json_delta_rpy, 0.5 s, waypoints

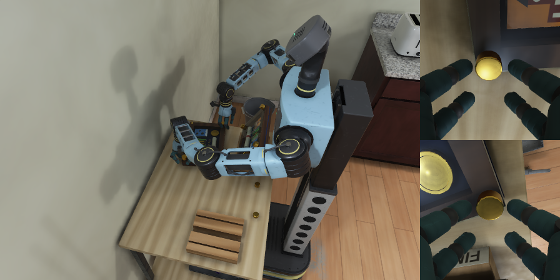R 363 -276 59, -5 1 -100, -23 -97 0, 32, tips 18 -24 130, 19 23 130, -19 23 130, -19 -23 130. L 519 12 60, -1 5 -100, -100 -6 0, 32, tips 19 24 131, 19 -24 131, -19 -23 131, -19 23 130. Base. Camera 180 797 1089, 17 -66 -73, -97 -23 -2

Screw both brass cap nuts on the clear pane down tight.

{"right": {"position": {"x": -0.3, "y": -2.6, "z": -0.6}, "rotation": {"roll": 0.0, "pitch": 0.0, "yaw": 8.9}, "grip": 0.15, "thumb": {"thumb_x": 0.0, "thumb_y": 8.7, "thumb_z": 0.7}, "index": {"index_x": 0.0, "index_y": -7.0, "index_z": 0.5}, "middle": {"middle_x": 0.0, "middle_y": -7.0, "middle_z": 0.5}, "ring": {"ring_x": 0.0, "ring_y": 6.8, "ring_z": 0.5}}, "left": {"position": {"x": -1.9, "y": -0.5, "z": -0.7}, "rotation": {"roll": 0.1, "pitch": 0.1, "yaw": 8.5}, "grip": 0.20, "thumb": {"thumb_x": 0.0, "thumb_y": -9.2, "thumb_z": 0.2}, "index": {"index_x": 0.0, "index_y": 0.8, "index_z": 0.6}, "middle": {"middle_x": 0.0, "middle_y": 7.6, "middle_z": 0.1}, "ring": {"ring_x": 0.0, "ring_y": -7.6, "ring_z": 0.1}}}
